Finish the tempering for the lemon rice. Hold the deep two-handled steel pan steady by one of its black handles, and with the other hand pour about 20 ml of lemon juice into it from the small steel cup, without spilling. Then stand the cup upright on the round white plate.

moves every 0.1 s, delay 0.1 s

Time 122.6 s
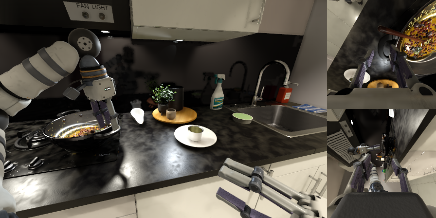C520 R529553295425500566500600500054e613550204 L454545347507599512416500555042e402526311

hold
hold
hold
hold
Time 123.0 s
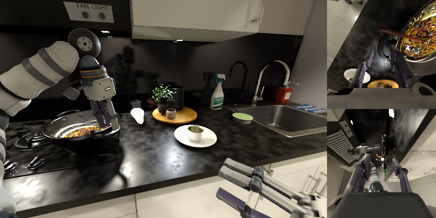C520 R529553295425500566500600500054e613550204 L454545347507599512416500555042e402526311

hold
hold
hold
L500502500
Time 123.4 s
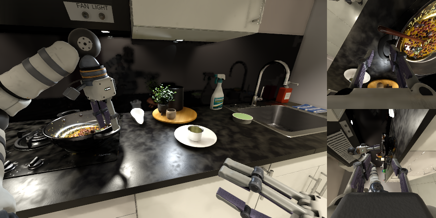C520 R529553295425500566500600500054e613550204 L454545347507599512416500555042e402526311

L501504500
L501508500
L502511500
L502515501
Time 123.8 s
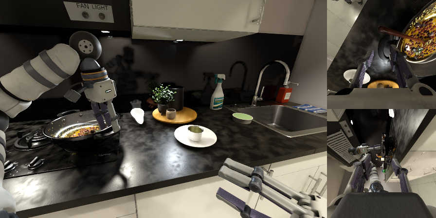C520 R529553295425500566500600500054e613550204 L454547347507599512416500555042e402527311

L502518501
L501517502
L501515502
L501510501e499509500
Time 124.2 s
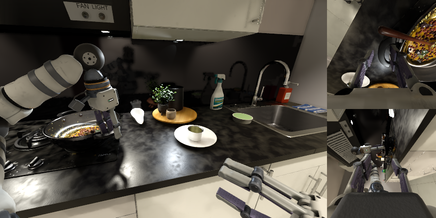C520 R529553295425500566500600500054e613550204 L455554347507599511416500555042e401531311

L501506501e499507501
L500503500
hold
hold
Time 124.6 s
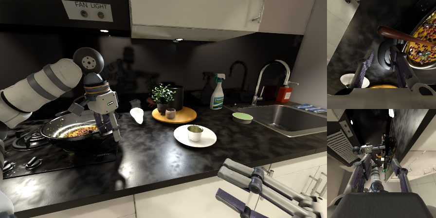C520 R528552294425500566500600500054e613549203 L454555347508599512416500555042e400533310

L500500500500500500460
L500500501500500500460
L500500500500500500460
L500500500
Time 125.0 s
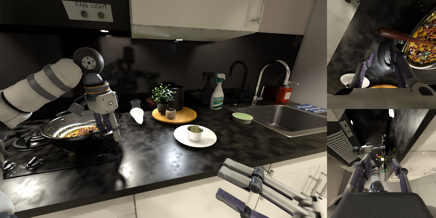C520 R528552294425500566500600500054e613549203 L454556347508599512416500555042e400533310

hold
L500500500500500500465
hold
hold
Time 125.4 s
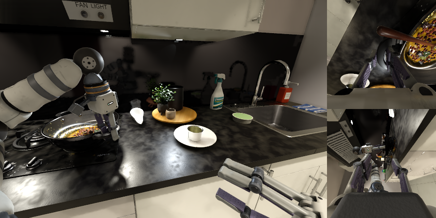C520 R528552294425500566500600500054e613549203 L454556347508599512416500555021e400533310

hold
L500500501
L501500502500499500500
L502500504500498500500
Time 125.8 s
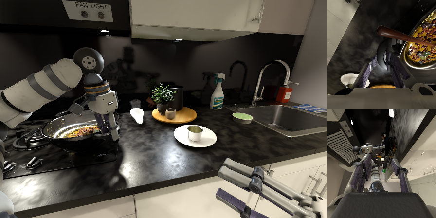C520 R528552294425500566500600500054e613549203 L454556347508599511416500555021e400533310

L502500506500497500500
L503500508500496500500
L503500510500495500500
L504500512501494500500
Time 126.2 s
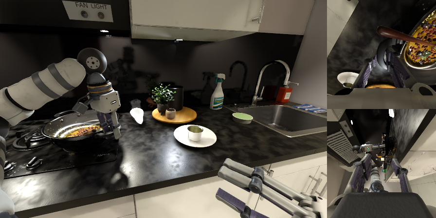C520 R528552294425500566500600500054e613549203 L455556349507599511414500551021e401531311

Re499500500 L504500514501492500500e506495505
L504500516501491500500e508494505
L505500519501490500500e509492506
L505500522501489500500e510490506
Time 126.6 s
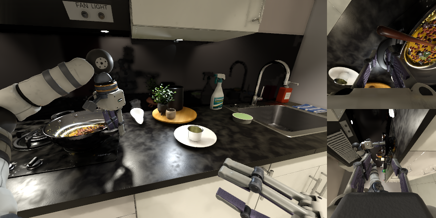C520 R528552295425500566500600500054e613550204 L457556355506599512409500540021e404528313

L505500523501488500500e512490507
L504500525501487500500e514490507
L503500527501486500500e514491507
L502500528501486500500
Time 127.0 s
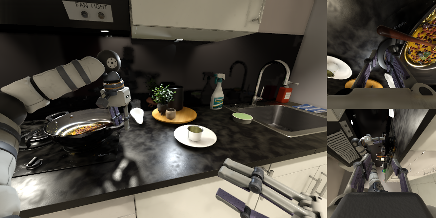C520 R528552294425500566500600500054e613550204 L459556364504599512403501524021e409524316

L501500528501486500500
L500500528502486500500
L499500528502486500500
L498500527502486501500
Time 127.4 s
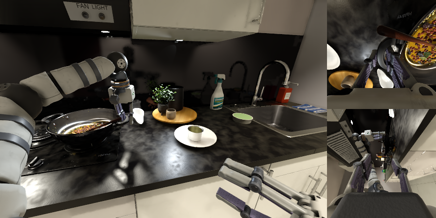C520 R529553295425500566500600500054e613550204 L460556376501599513400501504021e416520320

L497500526502487501500
L496500524502488501500
L496500522502490501500
L496500519502491501500
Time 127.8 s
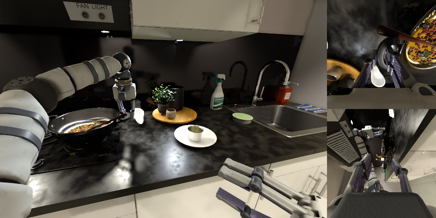C520 R529552295425500566500600500054e613550204 L459556384499599512401500488021e424517323

L496500517502492501500
L496500515502493501500
L497500513502494501500
L497500511502496501500
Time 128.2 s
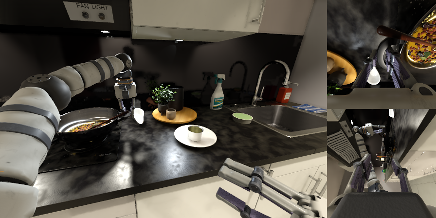C520 R529552295425500566500600500054e613550204 L457556391497599512403500474021e430516325

L498500509501497501500
L498500507501498501500
L499500504501499501521
hold
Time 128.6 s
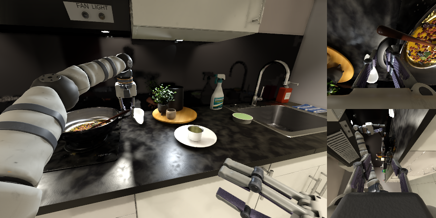C520 R529552295425500566500600500054e613550204 L456556394496599512405500470021e435516326

hold
hold
hold
L500500501501500500500
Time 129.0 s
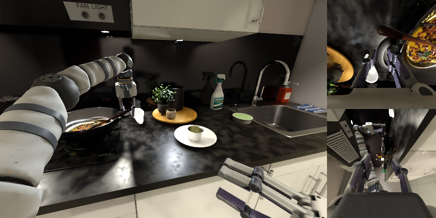C520 R529552295425500566500600500054e613550204 L456556394496599513405500470039e435516326

L500499500
L500497500
L500494500
L500488500
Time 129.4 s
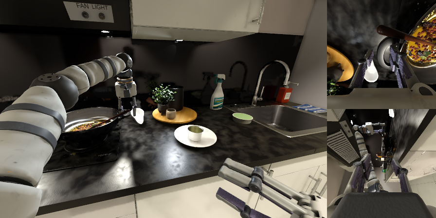C520 R529552295425500566500600500054e613550204 L456556395496599513405500470042e435516326

L501483498
L501476496
L503471493
L506469485
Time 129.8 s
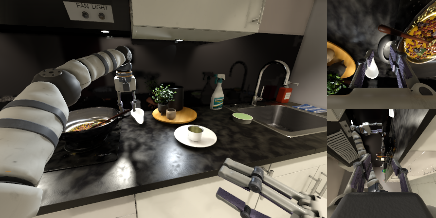C520 R529552295425500566500600500054e613550204 L457548394496599513405501470042e437513326

L509471477
L510476472
L510482472
L509488476
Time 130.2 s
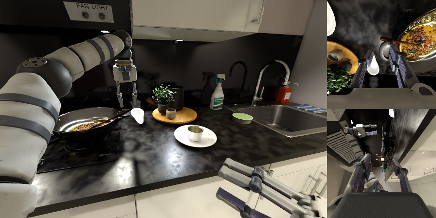C520 R529552295425500566500600500054e613550204 L460537385496599514405501470042e435508322

L508492480
L505495486
L503497491
hold
